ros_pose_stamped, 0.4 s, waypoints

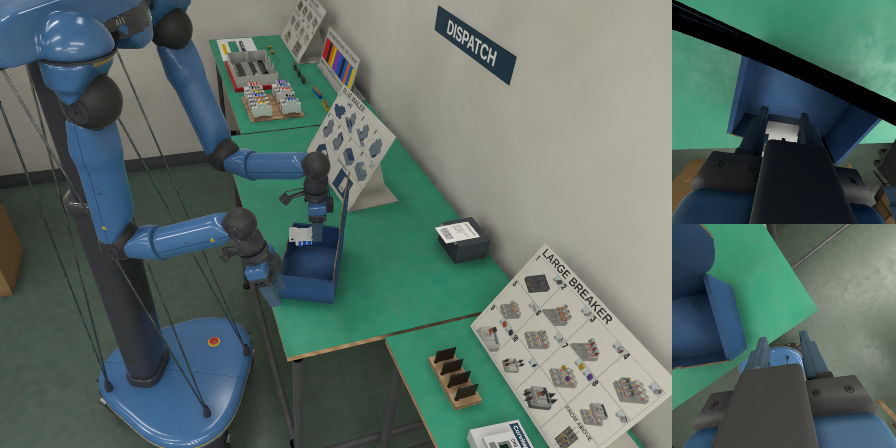R 434 -230 136, 34 0 -94, -2 -100 0, 44. L 496 40 120, 2 0 -100, 18 -98 1, 43. Base. Camera 639 -1104 1076, -6 78 -63, 99 11 4
right_pose: {position: {x: 0.4336, y: -0.2303, z: 0.1356}, orientation: {x: -0.985, y: 0.010, z: -0.172, w: 0.000}}
right_gripper: {position: 0.0438}
left_pose: {position: {x: 0.4964, y: 0.0399, z: 0.1202}, orientation: {x: 0.996, y: 0.093, z: 0.012, w: 0.001}}
left_gripper: {position: 0.0435}
base: {forward: 0.0000, left: 0.0000, turn_left: 0.000}

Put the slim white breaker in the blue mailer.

left_pose: {position: {x: 0.4955, y: -0.0583, z: 0.1192}, orientation: {x: 1.000, y: -0.008, z: -0.002, w: 0.000}}
left_gripper: {position: 0.0350}
base: {forward: 0.0001, left: 0.0000, turn_left: 0.000}
